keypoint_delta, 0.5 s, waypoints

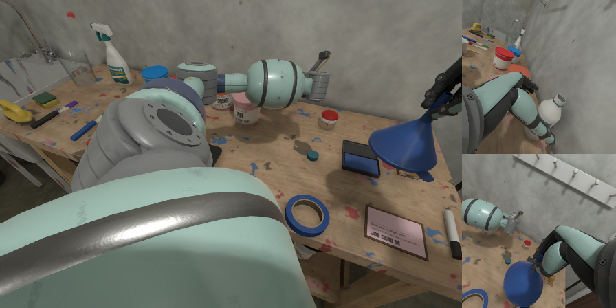R 327 200 287, -12 97 22, 25 -19 95, 8, tips 15 35 124, 21 57 125, 4 60 125, -12 53 122. L 191 366 720, 31 46 84, 94 0 -34, 96, tips 15 12 123, 21 -106 124, 4 -106 125, -13 -107 122. Camera 543, -1 73 68, 100 1 0

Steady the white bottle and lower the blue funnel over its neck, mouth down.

R502497500505499508501502493t501511497i499493498m501494498r500500500 L499502501501500499501500500
